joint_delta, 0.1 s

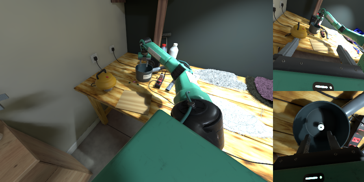R joints 59 64 -37 66 -117 100 40, 614 -686 910, 9 -8 -99, -75 -67 -1, 48. L joints 43 24 -9 105 -75 80 -20, 580 118 1104, 5 -99 -13, -96 -8 27, 110. Torso joints 553. Camera 112 -61 1347, 49 -52 -70, -72 -69 0

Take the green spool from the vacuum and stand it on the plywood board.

R460499502494501460495500
